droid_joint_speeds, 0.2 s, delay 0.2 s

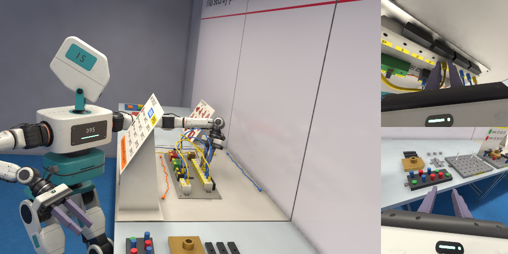R joints 110 86 -117 117 -123 26 35, 576 -357 118, 85 23 -47, 26 -96 0, 44. L joints 84 66 -70 46 -77 106 76, 467 530 70, 2 -44 -90, 100 3 0, 21. Torso joints 294. Base. Camera 1382 -992 752, -54 80 -25, 80 58 11

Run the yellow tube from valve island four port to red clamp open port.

[0.00, 0.00, 0.00, 0.00, 0.00, 0.00, 0.00, 0.66, 0.43, -0.15, -0.11, -0.24, -0.47, 0.23, -0.23, 0.84, 0.000, 0.000, 0.000, 0.00]
